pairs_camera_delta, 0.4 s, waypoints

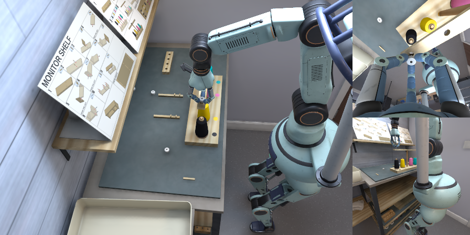R 101 -75 1195, 8 61 79, 95 -28 12, 16, tips 0 -16 146, 14 8 145, -14 8 146. Base. Camera 2053, -8 -61 -79

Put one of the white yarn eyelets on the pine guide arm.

position x=-1 y=+5 z=+9 rotation rx=+0.0 ry=-0.1 rz=+0.0 grip=-15 thumb thumb_x=+0 thumb_y=+7 thumb_z=-3 index index_x=-9 index_y=-5 index_z=-4 middle middle_x=+9 middle_y=-5 middle_z=-5 | base forward=+0 left=+0 turn_left=+0.0
